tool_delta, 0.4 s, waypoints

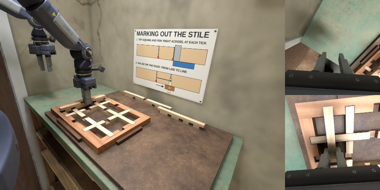R -249 284 620, 1 100 0, 76 -1 -65, 17. L -493 166 745, 0 100 0, 98 0 -18, 32. Base. Camera 341, 2 36 93, 100 -5 0

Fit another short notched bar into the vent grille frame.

R500500515501501500483 L500500500500500500500 B500500500
